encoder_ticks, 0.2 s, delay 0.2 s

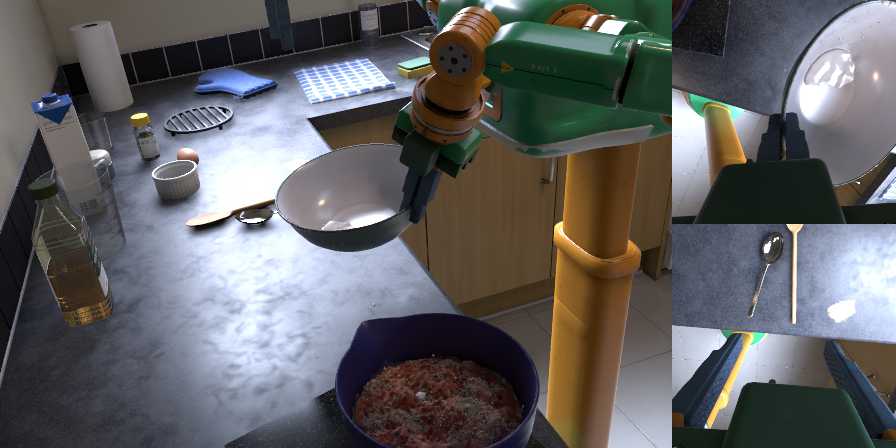R joints 153 44 -133 78 -51 106 -157, 344 -261 306, 0 0 -100, 0 -100 0, 80. L joints -48 101 64 127 118 -75 81, 299 165 182, 10 -42 -90, 54 -74 40, 3. Torso joints 863. Camera 529 766 542, -19 -85 -50, -95 29 -12
3793,2544,537,2940,1465,3252,266,80,1500,3200,2781,3496,3387,1191,2973,3,863

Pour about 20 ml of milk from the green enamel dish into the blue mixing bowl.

3794,2546,537,2942,1465,3252,266,80,1474,3416,2617,3483,3314,1462,2889,0,864
